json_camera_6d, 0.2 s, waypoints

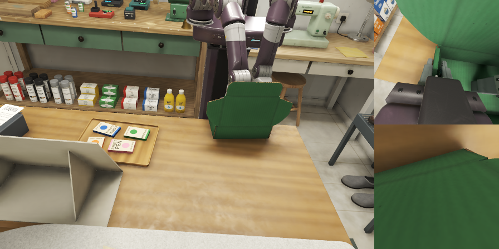R 160 -2 1043, -7 66 75, -100 -4 -6, 60. L 306 9 1022, 3 99 -10, -100 2 -9, 23. Base. Camera 1473, 7 -78 -62
{"right": {"position": [0.160, -0.002, 1.043], "rotation": [0.009, 0.750, -0.662, -0.997, -0.041, -0.060], "gripper": 0.060}, "left": {"position": [0.306, 0.009, 1.022], "rotation": [0.084, -0.105, -0.991, -0.996, 0.023, -0.086], "gripper": 0.023}, "base": [0.000, 0.000, 0.000]}

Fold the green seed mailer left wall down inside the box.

{"right": {"position": [0.159, 0.004, 1.051], "rotation": [0.011, 0.757, -0.654, -0.997, -0.038, -0.062], "gripper": 0.060}, "left": {"position": [0.307, 0.012, 1.023], "rotation": [0.072, -0.115, -0.991, -0.996, 0.049, -0.078], "gripper": 0.013}, "base": [0.000, 0.000, 0.000]}
